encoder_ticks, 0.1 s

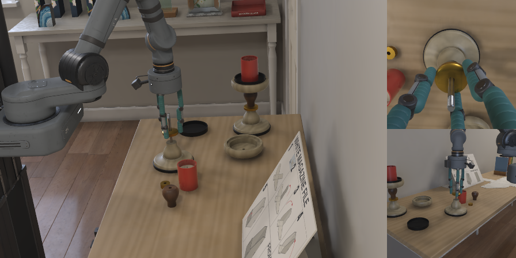R joints -17 -30 29 135 -5 18 -1, 396 240 122, 0 0 -100, -70 71 0, 47. Torso joints 822. Base. Camera 679 -1455 931, -11 90 -43, 99 9 -7
1859,1704,2384,3581,1987,2256,2031,47,822,0,0,2048

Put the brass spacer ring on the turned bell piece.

1862,1699,2438,3585,2010,2188,2044,38,822,0,0,2048
